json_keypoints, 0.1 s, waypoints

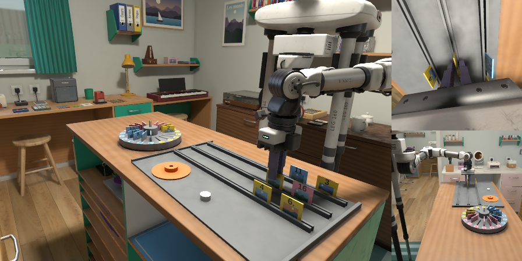R 710 142 53, 1 0 -100, -97 24 -1, 14. Base. Camera 1288 346 336, -74 -60 -29, -63 77 2
{"arm": {"points": [708.9, 142.4, 173.3, 726.0, 138.0, 53.4, 693.2, 146.2, 53.2]}, "base": [0.0, 0.0, 0.000]}

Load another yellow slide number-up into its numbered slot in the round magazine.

{"arm": {"points": [708.8, 142.5, 174.5, 719.4, 139.9, 54.6, 699.9, 144.6, 54.4]}, "base": [0.7, -0.1, 0.000]}
